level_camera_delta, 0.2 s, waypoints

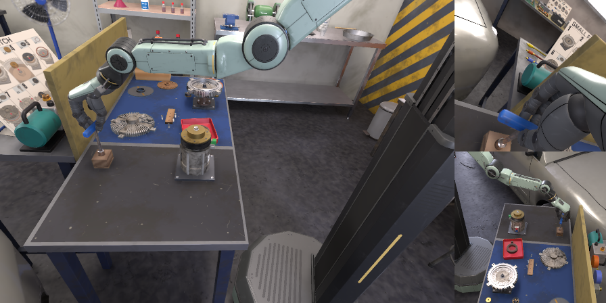R -371 429 647, -5 100 3, -97 -6 24, 12, tips 19 38 149, 31 67 150, 8 71 150, -14 52 68. Base. Camera 582, 6 61 79, 100 -9 0

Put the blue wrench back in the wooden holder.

R499501499500517501488t503519494i498489496m500492496r500500500 B501500500
